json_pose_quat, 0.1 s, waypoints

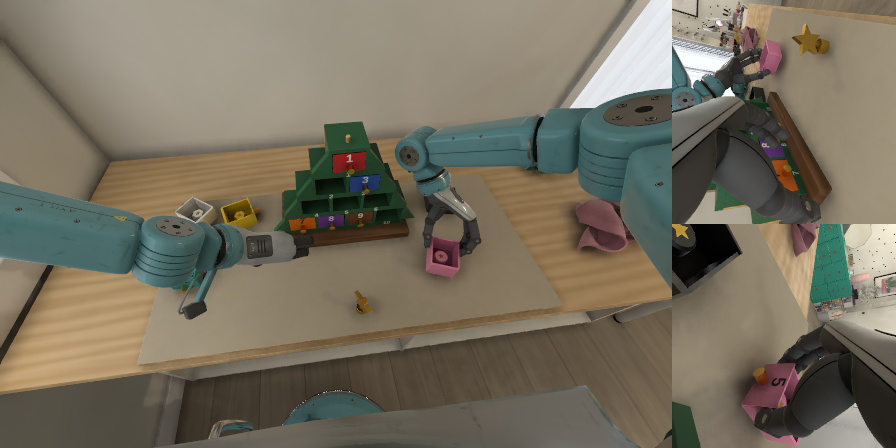R 435 -279 812, -45 17 -88, -35 -94 0, 52, tips 15 15 125, 21 82 125, 4 82 125. L 435 68 857, 52 -2 -85, -1 100 -3, 76, tips 15 -1 124, 22 -92 126, 4 -92 125. Base. Camera 157 -8 1312, 58 -7 -81, -12 -99 0
{"right": {"position": [0.435, -0.279, 0.812], "rotation": [0.047, -0.953, 0.173, 0.245], "gripper": 0.052, "thumb": [0.015, 0.015, 0.125], "index": [0.021, 0.082, 0.125], "middle": [0.004, 0.082, 0.125]}, "left": {"position": [0.435, 0.068, 0.857], "rotation": [0.269, -0.011, 0.963, -0.011], "gripper": 0.076, "thumb": [0.015, -0.001, 0.124], "index": [0.022, -0.092, 0.126], "middle": [0.004, -0.092, 0.125]}, "base": [0.000, 0.000, 0.000]}

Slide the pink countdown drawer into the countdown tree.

{"right": {"position": [0.402, -0.317, 0.879], "rotation": [0.001, -0.967, 0.004, 0.253], "gripper": 0.037, "thumb": [0.016, 0.024, 0.123], "index": [0.021, 0.075, 0.125], "middle": [0.004, 0.078, 0.124]}, "left": {"thumb": [0.015, -0.002, 0.124]}, "base": [0.000, 0.000, -0.001]}
